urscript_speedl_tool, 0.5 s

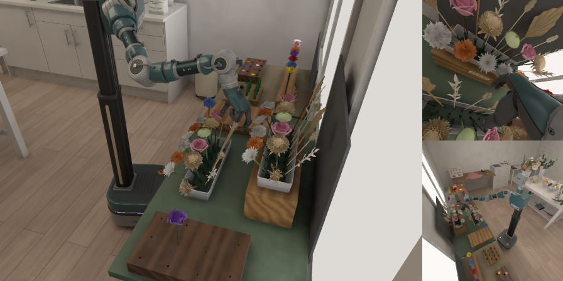R 97 628 995, -25 96 8, 82 26 -51, 80, tips 15 -1 125, 23 94 125, 7 94 126, -9 40 65, -21 38 59. Base. Camera 893, 1 59 81, 100 -3 0

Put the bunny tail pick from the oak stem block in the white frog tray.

speedl(in_tool([-0.067, -0.027, -0.192, 0.00, 0.00, 0.00]), a=5)
rq_move(42)
set_thumb([0.000, 0.000, 0.000])
set_index([0.000, 0.000, 0.000])
set_middle([0.000, 0.000, 0.000])
set_ring([0.000, 0.000, 0.000])
set_little([0.000, 0.000, 0.000])
set_base([0.000, 0.000, 0.000])
